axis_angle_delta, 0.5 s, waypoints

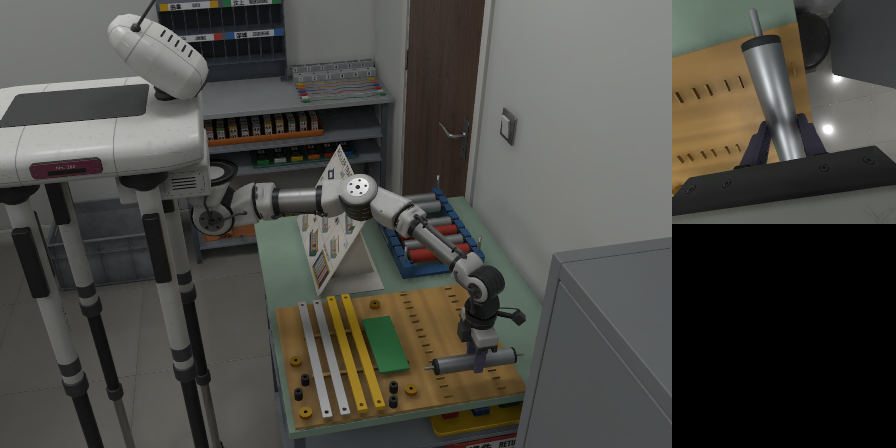R 792 -385 81, 0 0 -100, 0 -100 0, 37. Base. Camera 293 -1411 1169, 15 83 -54, 98 -18 -2

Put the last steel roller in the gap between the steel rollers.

position: 4.0 18.4 4.2; rotation: -0.68 0.34 0.65 0.2; gripper: 2.7
